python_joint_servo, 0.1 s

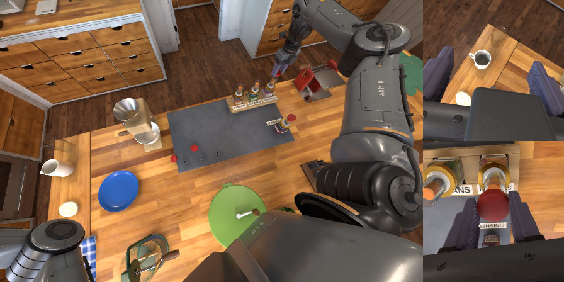R joints 102 64 -119 45 -81 16 -94, 454 -692 1128, 0 0 -100, -26 -96 0, 38. L joints 64 10 22 83 10 -104 -33, 686 472 1423, 71 0 -70, 0 -100 0, 94. Torso joints 581. Base. Head -39 69. Camera 203 -35 1688, 28 -23 -93, -63 -77 0
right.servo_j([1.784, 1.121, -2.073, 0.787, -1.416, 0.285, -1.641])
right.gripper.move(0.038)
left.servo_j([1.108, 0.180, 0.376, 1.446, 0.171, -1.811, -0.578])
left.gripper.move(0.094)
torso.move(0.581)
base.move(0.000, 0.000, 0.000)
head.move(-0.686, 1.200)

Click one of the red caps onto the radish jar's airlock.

right.servo_j([1.781, 1.115, -2.077, 0.770, -1.413, 0.289, -1.649])
right.gripper.move(0.028)
